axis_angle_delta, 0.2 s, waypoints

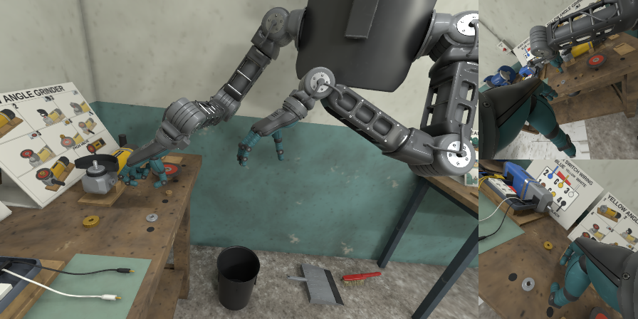R 527 -399 80, 0 -1 -100, 58 -81 1, 24, tips 15 19 111, 17 72 106, 6 44 73, -10 40 65. L 365 -140 183, 0 0 -100, -68 74 0, 96, tips 15 12 123, 21 -106 124, 4 -106 125, -13 -107 122. Base. Camera 890 15 427, -83 -35 -43, -43 90 10

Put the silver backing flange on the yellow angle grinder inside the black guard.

right position: -0.2 1.5 -2.6; rotation: 0.28 -0.07 0.96 4.0; gripper: 1.8; thumb: 0.0 0.3 -0.4; index: 0.0 -0.1 0.0; middle: 0.0 0.0 0.0
left position: 0.0 0.0 0.0; rotation: 0.37 0.84 -0.40 0.1
base: 0.0 0.0 0.0
